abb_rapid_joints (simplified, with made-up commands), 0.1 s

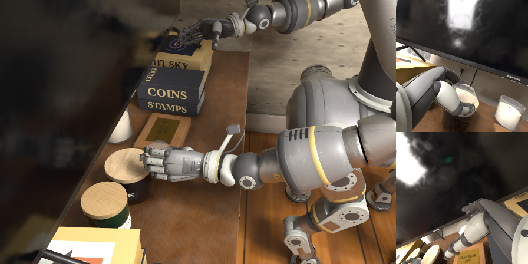R joints 15 23 -25 129 -5 -8 86, 530 -17 250, 35 90 -25, 94 -34 10, 81, tips 13 -10 103, 18 89 104, 3 90 105, -11 90 102, -24 88 86. L joints 12 29 -1 97 22 25 64, 567 289 132, 71 -61 -35, -71 -62 -34, 50, tips 14 -11 105, 18 -71 106, 3 -76 105, -11 -68 102, -23 -69 91. Torso joints 46. Camera 402 858 643, 11 -78 -62, -99 -14 0
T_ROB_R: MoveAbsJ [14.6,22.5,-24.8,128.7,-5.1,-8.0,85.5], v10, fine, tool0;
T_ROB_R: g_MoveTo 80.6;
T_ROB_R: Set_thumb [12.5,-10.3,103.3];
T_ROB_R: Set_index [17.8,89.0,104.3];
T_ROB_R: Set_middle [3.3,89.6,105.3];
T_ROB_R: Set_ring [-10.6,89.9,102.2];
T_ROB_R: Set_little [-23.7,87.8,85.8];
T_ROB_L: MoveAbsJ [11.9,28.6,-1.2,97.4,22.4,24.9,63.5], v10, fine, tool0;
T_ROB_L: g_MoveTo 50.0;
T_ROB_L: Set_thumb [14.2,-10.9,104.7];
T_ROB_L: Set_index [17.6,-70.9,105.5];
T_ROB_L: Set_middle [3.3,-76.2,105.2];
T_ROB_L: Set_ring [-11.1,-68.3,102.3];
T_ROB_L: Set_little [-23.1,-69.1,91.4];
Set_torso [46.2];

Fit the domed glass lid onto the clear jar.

T_ROB_L: MoveAbsJ [17.8,30.1,-7.1,97.6,21.0,21.6,63.9], v300, fine, tool0;
T_ROB_L: g_MoveTo 35.1;
T_ROB_L: Set_thumb [14.5,-40.8,96.8];
T_ROB_L: Set_index [17.0,-53.3,103.5];
T_ROB_L: Set_middle [3.6,-65.7,104.2];
T_ROB_L: Set_ring [-9.7,-63.4,101.6];
T_ROB_L: Set_little [-23.1,-68.6,91.4];
